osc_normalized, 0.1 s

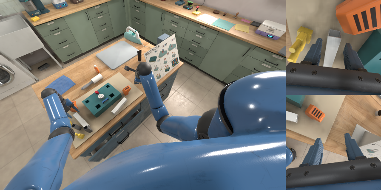R 589 -169 1106, 50 5 -87, 78 -46 42, 52. L 571 345 945, -21 -12 -97, 49 -87 0, 51. Base. Camera 94 -25 1710, 49 -19 -85, -36 -93 0

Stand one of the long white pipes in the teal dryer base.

[0.000, 0.000, 0.000, 0.000, 0.000, 0.000, -0.10, -0.004, 0.000, -0.052, 0.012, -0.003, -0.014, -0.09, 0.000, 0.000, 0.000]
